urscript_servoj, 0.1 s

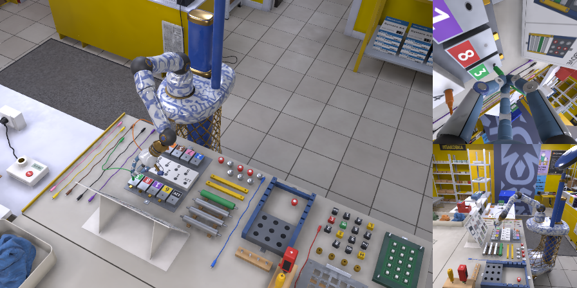R joints 6 58 48 92 91 -73 -55, 625 106 927, 42 -47 -78, 53 -57 62, 0, tips 0 -3 148, 5 5 149, -7 5 149. Torso joints 573. Base. Camera 1536 928 2382, -62 -29 -72, -46 88 4
servoj([0.1045, 1.0076, 0.8413, 1.6037, 1.5877, -1.2732, -0.9518])
rq_move(255)
set_thumb([0.000, -0.003, 0.148])
set_index([0.005, 0.005, 0.149])
set_middle([-0.007, 0.005, 0.149])
set_torso([0.573])
set_base([0.000, 0.000, 0.0000])

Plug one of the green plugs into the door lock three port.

servoj([0.1059, 1.0048, 0.8427, 1.6038, 1.5913, -1.2732, -0.9552])
rq_move(237)
set_thumb([0.000, 0.012, 0.140])
set_index([-0.012, -0.007, 0.136])
set_middle([0.012, -0.007, 0.137])
set_base([0.000, 0.000, 0.0001])
